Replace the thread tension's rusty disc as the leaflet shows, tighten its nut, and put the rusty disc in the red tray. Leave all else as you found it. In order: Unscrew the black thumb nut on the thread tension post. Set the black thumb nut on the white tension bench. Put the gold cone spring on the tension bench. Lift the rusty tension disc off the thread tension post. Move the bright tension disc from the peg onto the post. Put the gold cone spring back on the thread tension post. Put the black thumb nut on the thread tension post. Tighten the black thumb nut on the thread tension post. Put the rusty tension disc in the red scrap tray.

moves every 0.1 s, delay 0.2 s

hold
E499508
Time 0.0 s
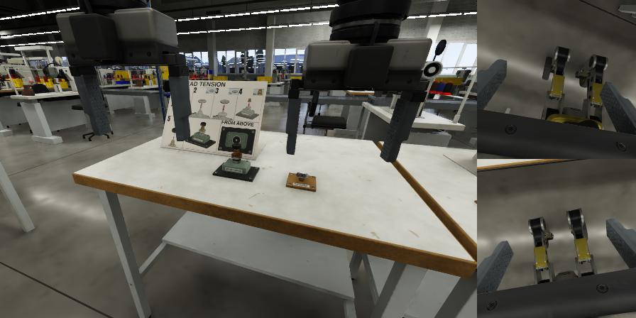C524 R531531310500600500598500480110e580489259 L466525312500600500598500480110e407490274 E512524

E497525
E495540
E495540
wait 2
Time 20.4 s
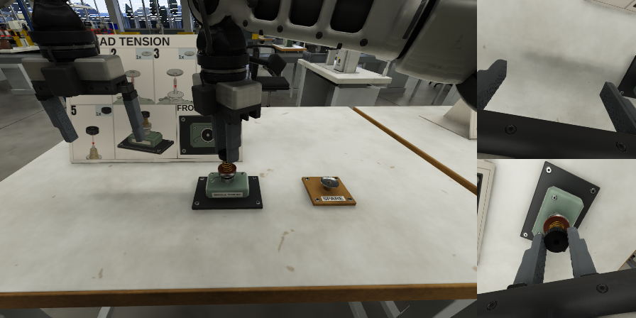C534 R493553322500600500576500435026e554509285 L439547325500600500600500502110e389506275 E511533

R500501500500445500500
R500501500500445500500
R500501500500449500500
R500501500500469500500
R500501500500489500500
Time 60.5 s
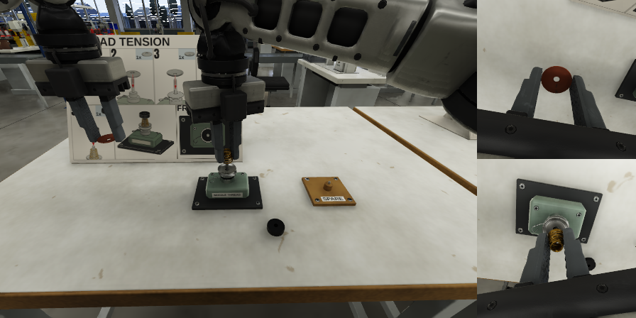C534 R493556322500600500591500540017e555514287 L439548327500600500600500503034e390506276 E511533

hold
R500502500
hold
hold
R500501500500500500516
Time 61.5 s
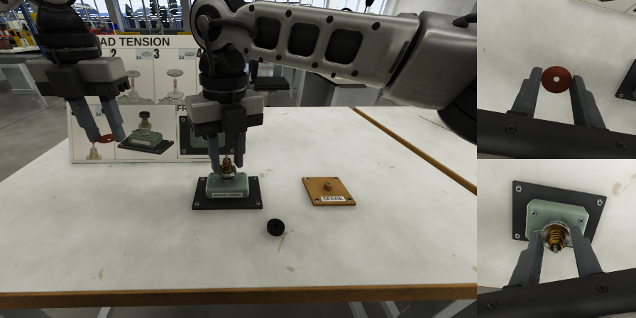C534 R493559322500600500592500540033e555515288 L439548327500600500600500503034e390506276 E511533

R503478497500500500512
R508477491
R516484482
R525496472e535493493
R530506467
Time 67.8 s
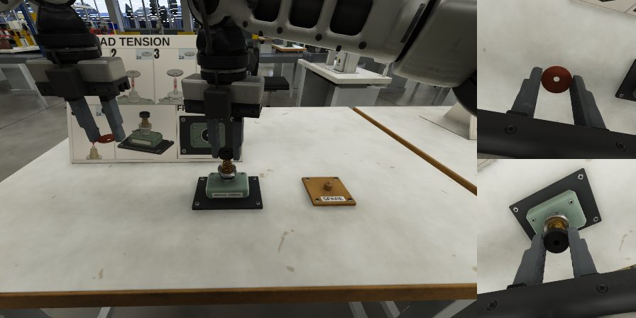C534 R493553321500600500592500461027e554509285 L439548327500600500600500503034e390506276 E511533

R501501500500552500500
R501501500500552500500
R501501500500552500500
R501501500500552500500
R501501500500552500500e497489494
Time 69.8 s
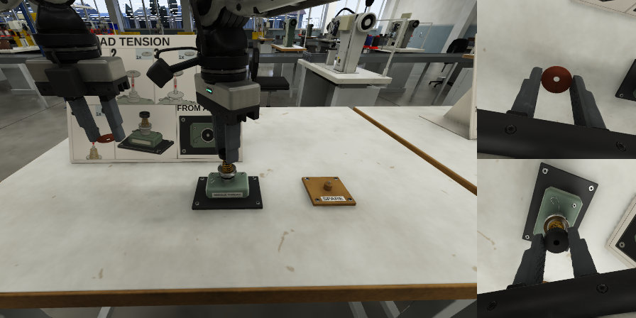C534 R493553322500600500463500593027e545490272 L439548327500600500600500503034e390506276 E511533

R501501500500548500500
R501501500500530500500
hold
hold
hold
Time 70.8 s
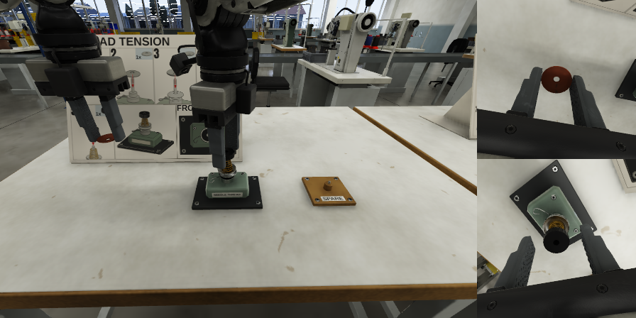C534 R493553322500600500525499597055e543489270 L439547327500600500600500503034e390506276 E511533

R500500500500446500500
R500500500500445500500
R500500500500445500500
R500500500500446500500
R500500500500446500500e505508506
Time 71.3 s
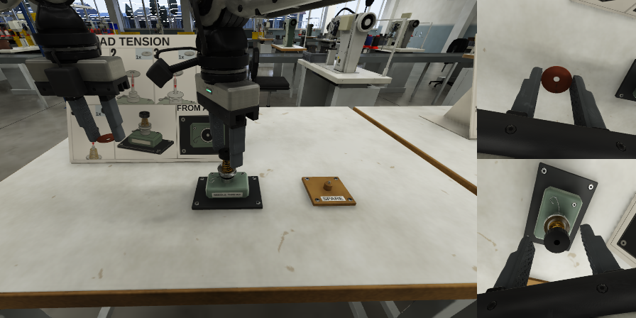C534 R493553321500600500431500572055e549494276 L439547327500600500600500503034e390506276 E511533

R500500500500445500500
R499500500500445500500
R500500500500445500500
R500500500500446500500
R500501500500446500500
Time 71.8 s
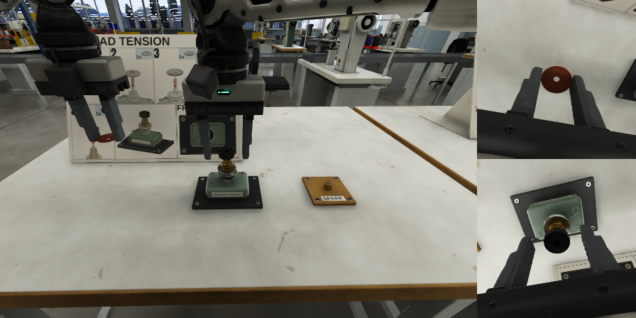C534 R492553321500600500403500476055e552500280 L439547327500600500600500503034e390506276 E511533

R500501500500445500500
R500500500500445500500e503506504
R500500500500446500500
R500500500500446500500
R500501500500445500500
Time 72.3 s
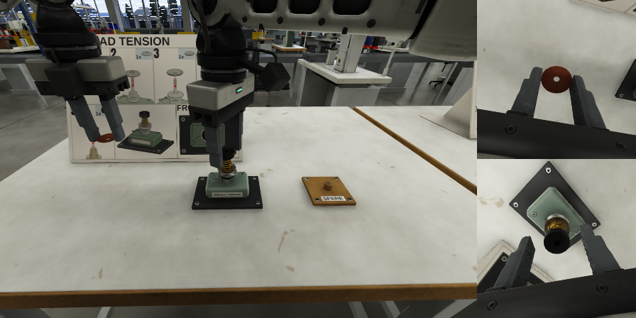C534 R493553321500600500462500407055e553504282 L439547327500600500600500503034e390506276 E511533

R500500500500445500500
R500500500500445500500
R500500500500446500500
R500500500500446500500
R500500500500445500500e500505502
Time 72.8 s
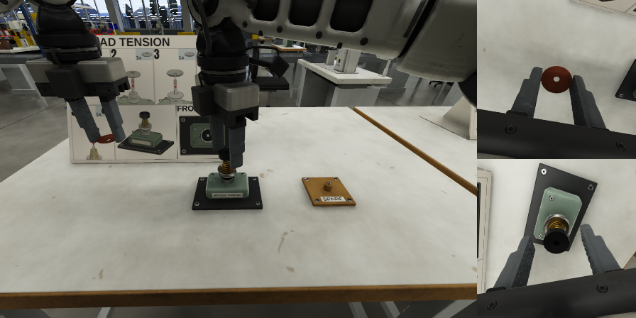C534 R493553322500600500569500428055e554510286 L439548327500600500600500503034e390506276 E511533

R500500500500445500500
R500500500500445500500
R500500500500450500460
R499500500500472500460
R499500500500498500463
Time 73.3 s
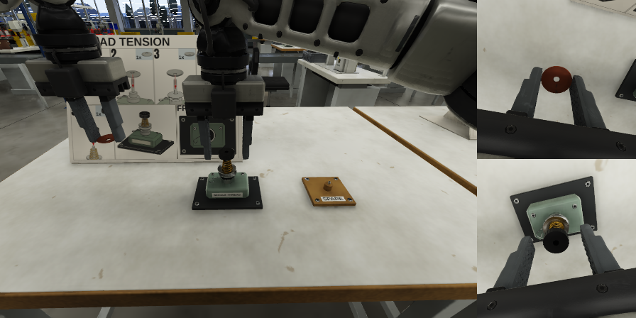C534 R493553321500600500597500523052e554513287 L439548327500600500600500503034e390506276 E511533

R500500500500525500500
R500500500500546500500
R500500500500554500500
R500500500500555500500e499490496
R500500500500555500500
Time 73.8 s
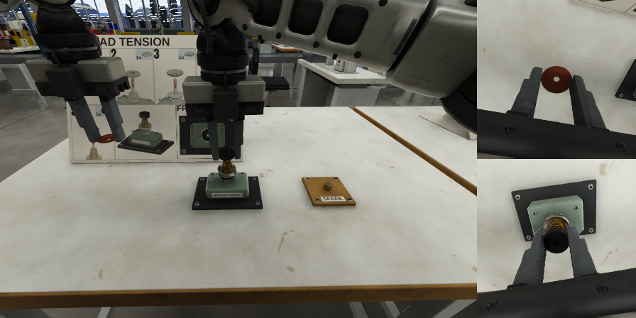C534 R493553321500600500600500491027e554512286 L439548327500600500600500503034e390506276 E511533

R500500500500555500500
R500500500500554500500
R500500500500554500500
R500500500500555500500
R500500500500555500500e497489495
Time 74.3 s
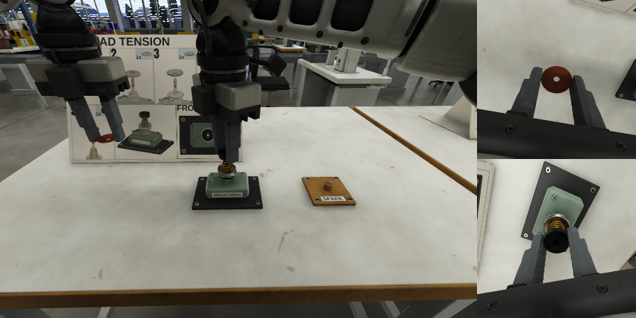C534 R493553321500600500542500409027e554507284 L439548327500600500600500503034e390506276 E511533

R500500500500555500500
R500500500500555500500
R500500500500555500500
R500500500500555500500
R500500500500554500500
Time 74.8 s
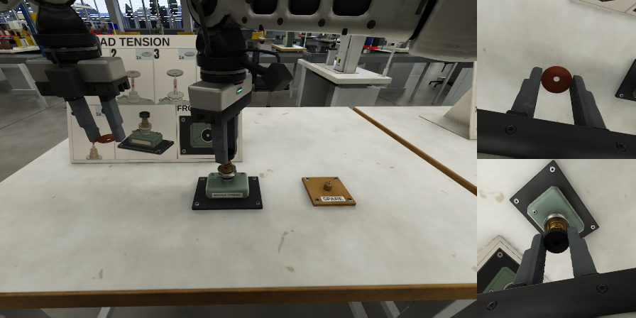C534 R493553321500600500442500418027e553502282 L439548327500600500600500503034e390506276 E511533

R500500500500554500500e495489492
R500500500500555500500
R500500500500555500500
R500499500500555500500
R500499500500555500500
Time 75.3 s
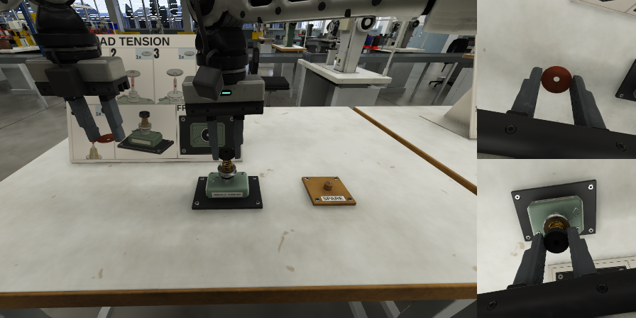C534 R493553321500600500400500509027e550497278 L439547327500600500600500503034e390506276 E511533

R500499500500555500500
R500499500500554500500e492488490
R500499500500554500500
R500499500500555500500
R500499500500555500500
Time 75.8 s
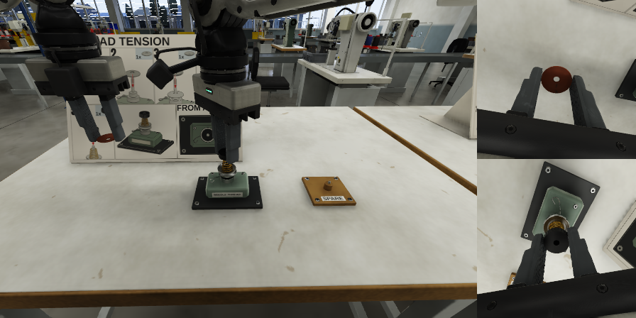C534 R493553321500600500458500591027e546492274 L439548327500600500600500503034e390506276 E511533

R500499500500551500500
R500499500500531500500
R500499500500511500500
hold
hold
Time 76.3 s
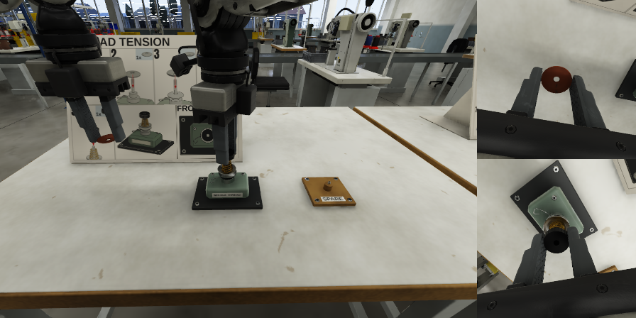C534 R493553321500600500536500593027e543489270 L439548327500600500600500503034e390506276 E511533

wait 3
R500498500
hold
hold
R500498500500496500529
R500499500500490500500
R500499500500473500500
R500501500500455499500
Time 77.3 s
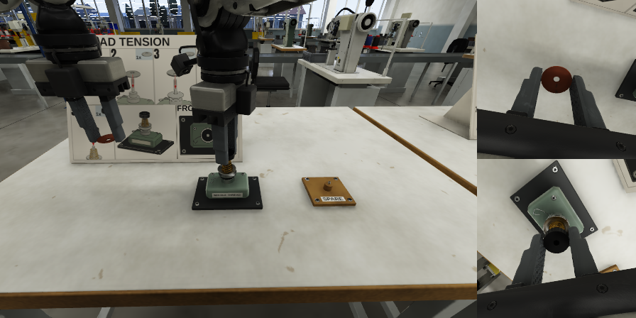C534 R492553322499600500532500595044e543489270 L439548327500600500600500503034e390506276 E511533

R500501500500447500500 L500500500
R500500499500445500500
R500500500500445500500e506508507
R500500500500446500500
R500500500500446500500
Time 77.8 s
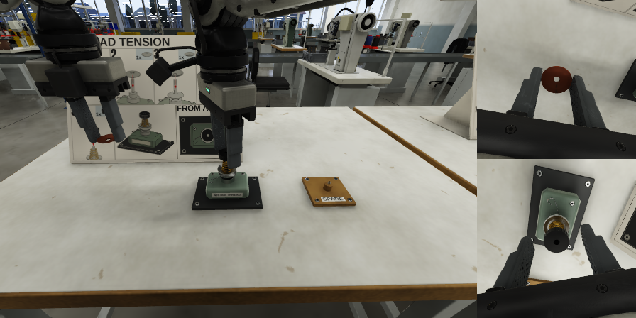C534 R492553321500600500439500579056e547493275 L439548327500600500600500503034e390506276 E511533

R500501500500445500500
R500501500500445500500
R500500500500445500500
R500500500500446500500
R500500500500446500500
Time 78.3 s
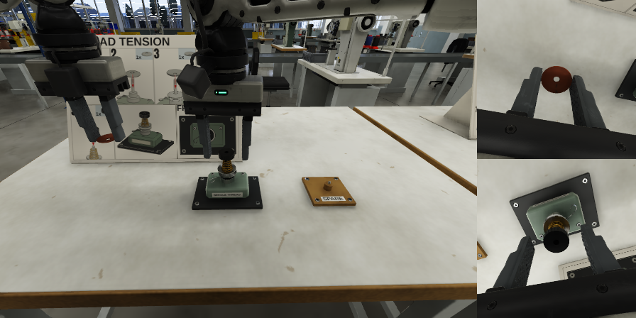C534 R492553321500600500401500486056e551499280 L439547327500600500600500503034e390506276 E511533

R500500500500445500500e504507504
R500500500500445501500
R500500500500446500500
R500500500500446500500
R499500500500445500500
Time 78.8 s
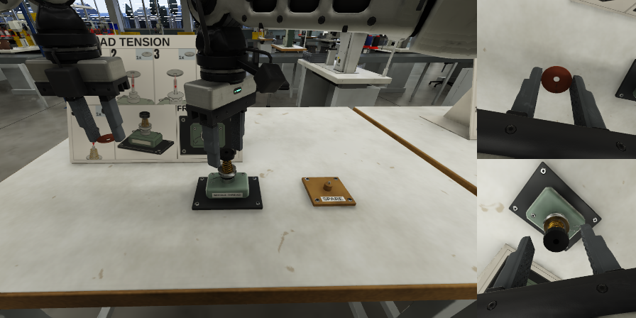C534 R493553321500600500462500408056e553504283 L439548327500600500600500503034e390506276 E511533

R500500500500445500500
R500500500500445500500
R500500500500446500500e501505502
R500500500500446500500
R500500500500445500500
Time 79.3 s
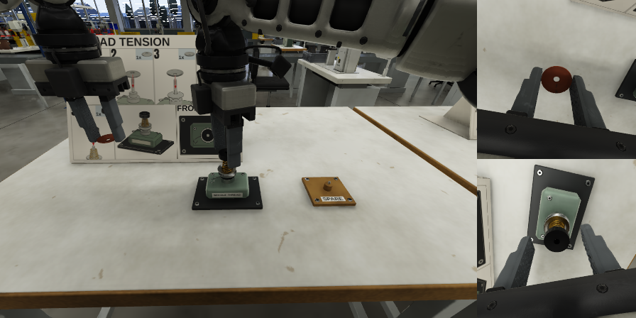C534 R492553321500600500561500421056e554509285 L439548327500600500600500503034e390506276 E511533

R500501500500445500500
R500500500500445500500
R500500499500445500500
R500500500500450500460
R500501500500472499460
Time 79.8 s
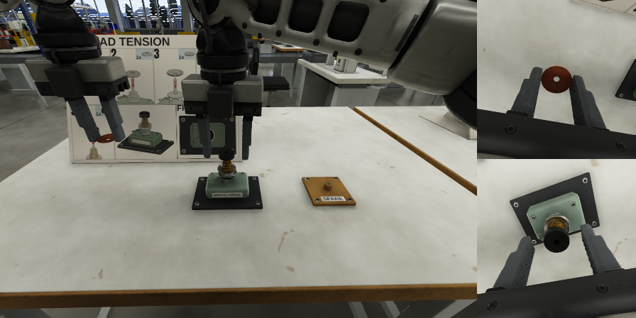C534 R492553321500600500599500513056e554513287 L439548327500600500600500503034e390506276 E511533

R500500500500498500462
R500500500500526500500
R500500500500546500500
R500500500500553500500e500491496
R500500500500555500500
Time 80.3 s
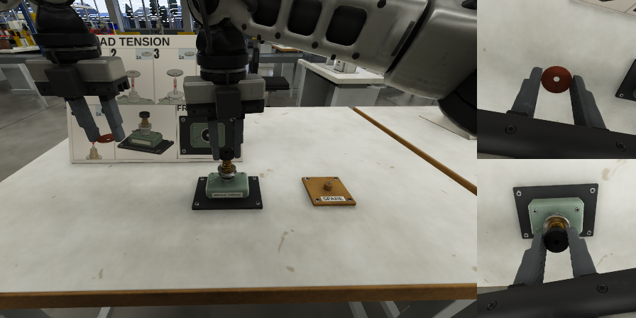C534 R492553321500600500600500501026e554513287 L439548327500600500600500503034e390506276 E511533

R500500500500555500500
R500500500500555500500
R500500500500555500500
R500500500500555500500
R500500500500554500500e498489495
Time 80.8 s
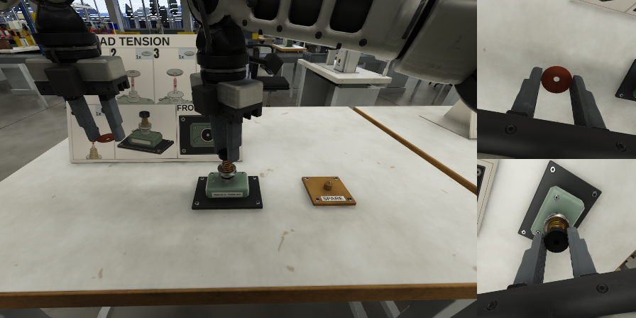C534 R493553321500600500560500420026e554509285 L439547327500600500600500503034e390506276 E511533

R500500500500554500500
R500500500500555500500
R500500500500555500500
R500500500500555500500
R500500500500555500500
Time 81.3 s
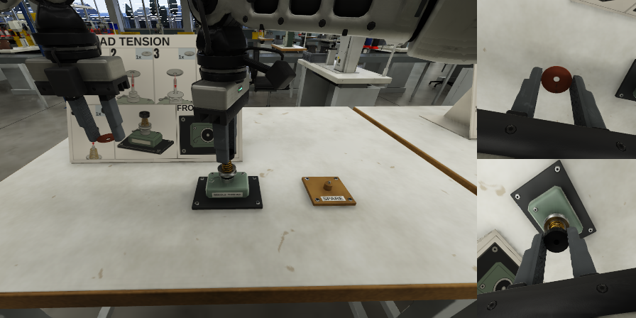C534 R493553321500600500460500408026e553504283 L439547327500600500600500503034e390506276 E511533

R500500500500555500500
R500500500500554500500e494488493
R500500500499554500500
R500500500499555500500
R500500500500555500500
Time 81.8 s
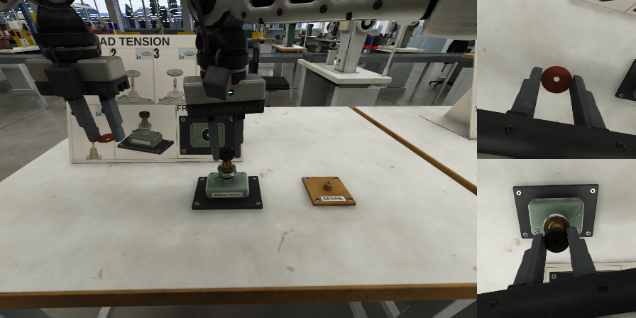C534 R493553321500600500401500488026e552499280 L439547327500600500600500503034e390506276 E511533

R500500500500555500500
R500500500500555500500
R500500500500555499500
R500500500500554499500e489489490
R500500500500554500500
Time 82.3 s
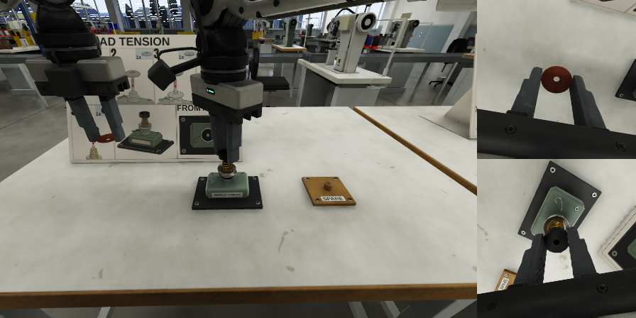C534 R492553321500600500449500586026e548493275 L439547327500600500600500503034e390506276 E511533

R500500500500555500500
R500500500500551500500
R500500500500531500500
R500500500500511500500
hold
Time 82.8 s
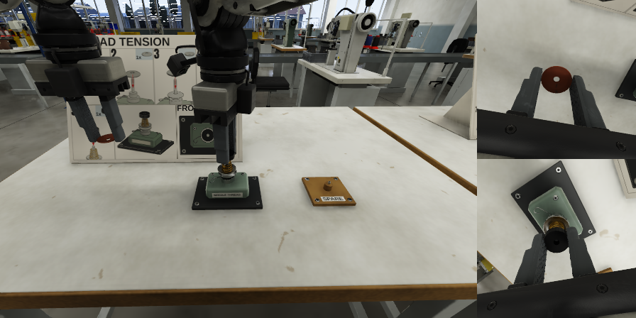C534 R492553321500600500533500595025e543489271 L439548327500600500600500503034e390506276 E511533

hold
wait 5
R500501500500497500530
R500501500500490500500
R500501500500472500500
R500500500500455500500
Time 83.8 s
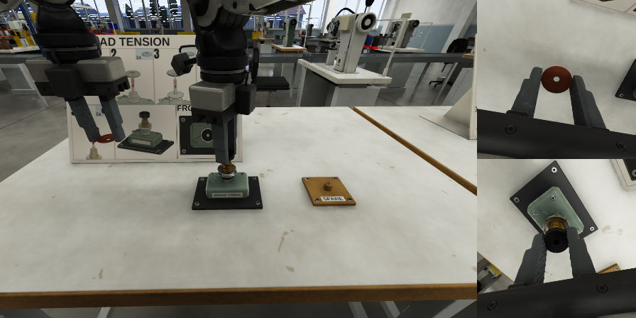C534 R492553321500600500533500594046e543489271 L439548327500600500600500503034e390506276 E511533

R500500500500447500500
R500500500500445500500
R500500500500445500500e507508507
R500500500500446500500
R500500500500446500500
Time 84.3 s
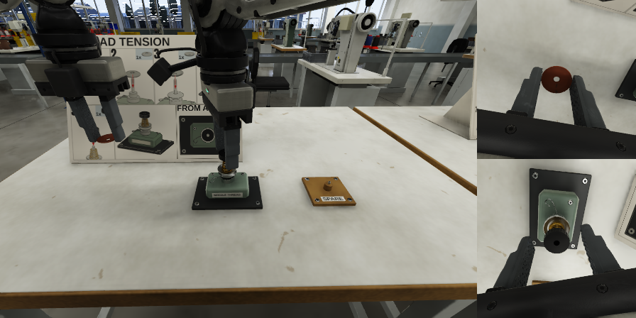C534 R492553321500600500447500585055e548494276 L439548327500600500600500503034e390506276 E511533

R500500500500445500500
R500500500500445500500
R500500500500446500500
R500500500500446500500
R500500500500445500500
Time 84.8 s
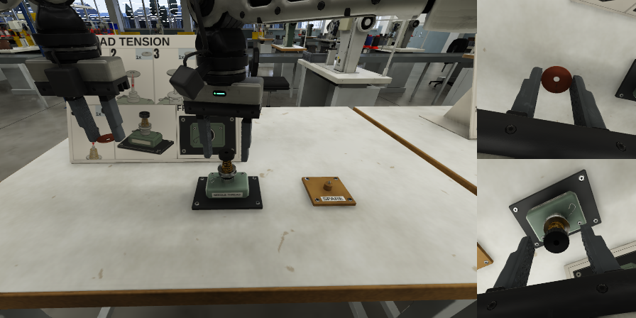C534 R492553321500600500400500497055e551500280 L439547327500600500600500503034e390506276 E511533

R500500500500445500500e503507504
R500501500500446500500
R500500500500446500500
R500500500500445500500
R500500500500445500500
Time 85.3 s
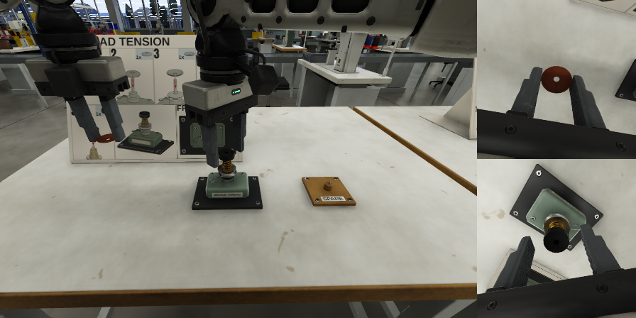C534 R493554321500600500452500412055e553505283 L439547327500600500600500503034e390506276 E511533

R500501500500445500500
R500500500500445500500
R500500500500446500500e500505503
R500500500500446500500
R500500500500445500500
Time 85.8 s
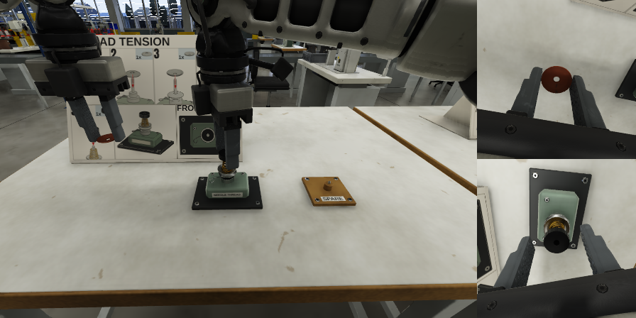C534 R492553321500600500553500415055e554509285 L439548327500600500600500503034e390506276 E511533

R500500500500445500500
R500500500500446500500
R500500500500446500500
R500501500500449500460
R500501500500471499460
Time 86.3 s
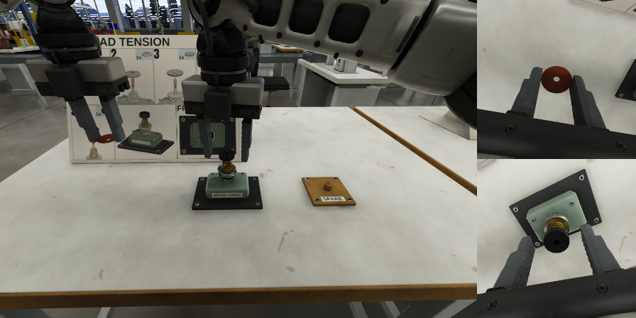C534 R493553321500600500600500492055e554513287 L439548327500600500600500503034e390506276 E511533

R499500500500499499460
R500500500500526500475
R500500500500545500500e500492497
R500500500500554500500
R500500500500555500500
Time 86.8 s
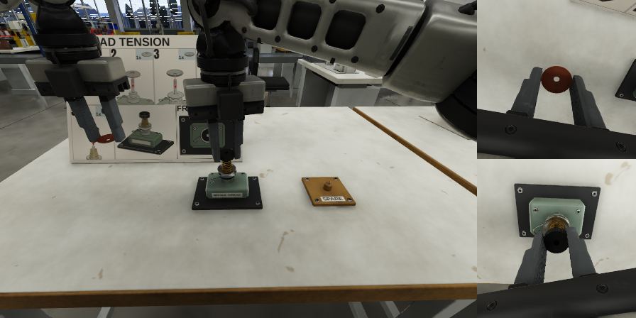C534 R493554321500600500599500512025e554513287 L439548327500600500600500503034e390506276 E511533

R500500500500555500500
R500500500500555500500
R500500500500555500500
R500500500500554500500
R500500500500554500500e498489495
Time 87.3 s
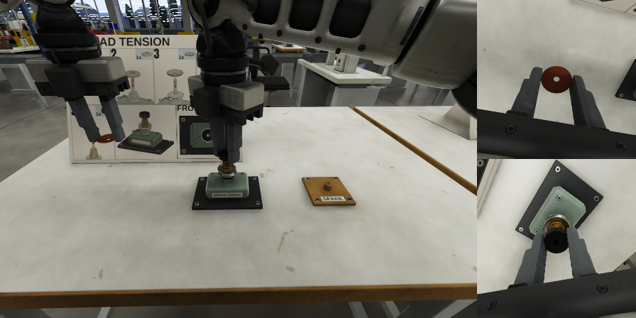C534 R493554321500600500560500420025e554509285 L439548327500600500600500503034e390506276 E511533

R500500500500555500500
R500500500500555500500
R500500500500555500500
R500500500500555500500
R500500500500555500500
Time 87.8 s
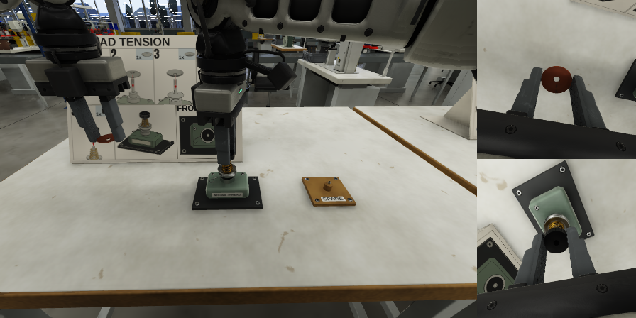C534 R492554321500600500461500408025e553504283 L439548327500600500600500503034e390506276 E511533

R500500500500554500500e496489493
R500499500500554500500
R500499500500555500500
R500499500500555500500
R500499500500555500500
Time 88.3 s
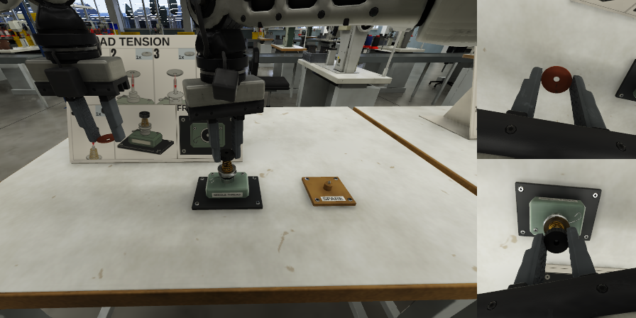C534 R493554321500600500401500488025e551499279 L439548327500600500600500503034e390506276 E511533

R500499500500555500500
R500499500500555500500e492488491
R500499500500554500500
R500499500500554500500
R500499500500555500500
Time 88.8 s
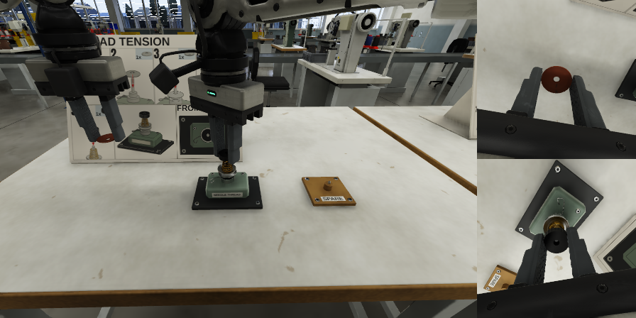C534 R493554321500600500440500580025e548493275 L439548327500600500600500503034e390506276 E511533

R500499500500555500500
R500499500500551500500
R500499500500531500500
R500499500500511500500
hold
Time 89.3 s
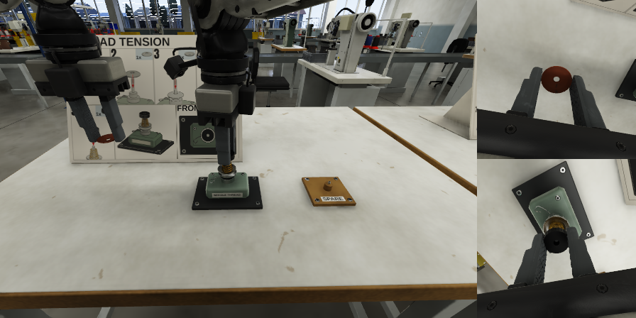C534 R493554321500600500527500596025e544490271 L439548327500600500600500503034e390506276 E511533

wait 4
R500498500
hold
hold
R500498500500497500530
R500498500500491500500
R500500500500474499500
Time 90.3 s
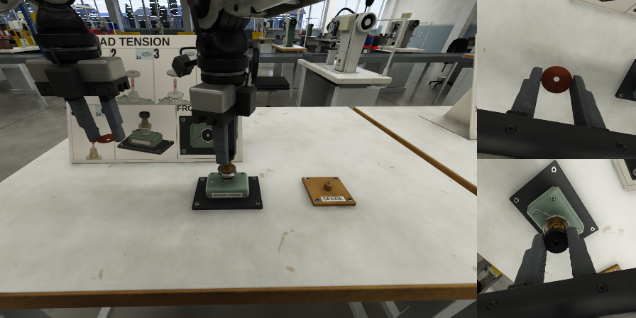C534 R493554321500600500536500593026e544489271 L439548327500600500600500503034e390506276 E511533

R500502500500457499500
R500501500500451500500
R500500499499450500500e507508507
R500500500500449500500
R500500500500449500500
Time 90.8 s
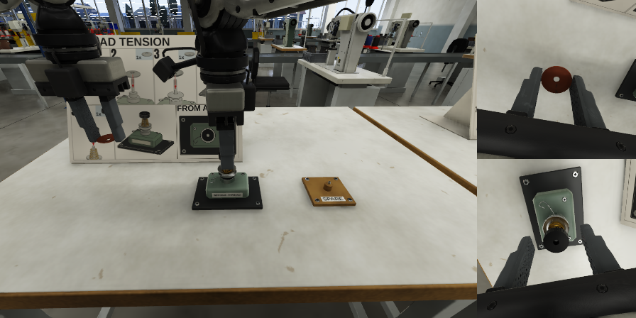C534 R492553321500600500471500596055e547493275 L439548327500600500600500503034e390506276 E511533

R500501500500449500500
R500500500500450500500
R500500500500450500500
R500500500500449500500
R499500500500449500500e503507505
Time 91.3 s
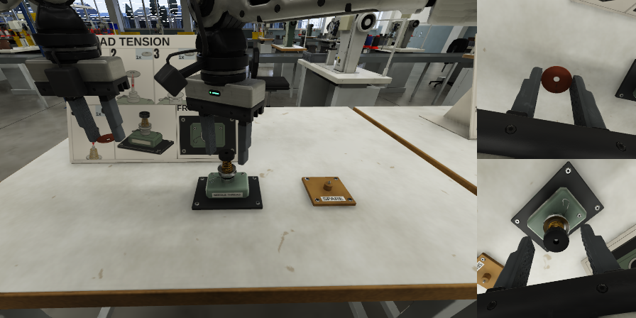C534 R493553321500600500405500530055e551498279 L439548327500600500600500503034e390506276 E511533

R500500500500450500500
R500500500500450500500
R500500500500449500500
R500500500500449500500
R500500500500450500500
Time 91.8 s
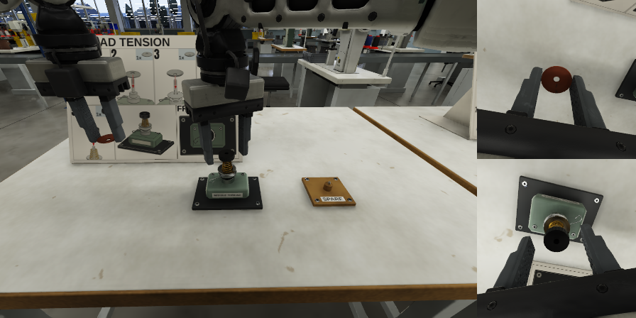C534 R492554322500600500421500438055e553503282 L439548327500600500600500503034e390506276 E511533

R500500500500450500500
R500501500500449500500
R500500500500449500500e501505502
R500500499500450500500
R500500499500450500500
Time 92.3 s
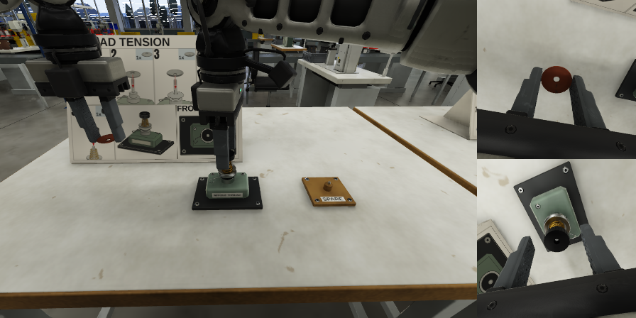C534 R492554322500600500507500400055e554508284 L439548327500600500600500503034e390506276 E511533

R500500500500449500500
R500500501500449500500
R500500500500453500460
R500501500500474500460
R500500500500499500466
